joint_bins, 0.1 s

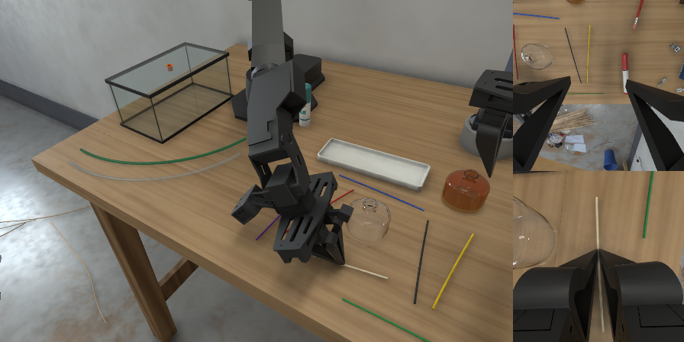R joints 34 31 92 32 53 94, 419 -127 13, -11 44 -89, 98 20 -2, 2. L joints 55 34 47 1 100 52, 348 48 186, -3 0 -100, 7 100 0, 66. Camera 751 -1 463, -61 -48 -63, -57 82 -7

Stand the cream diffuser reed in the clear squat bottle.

126 125 127 131 130 105 0 128 128 128 128 128 128 255
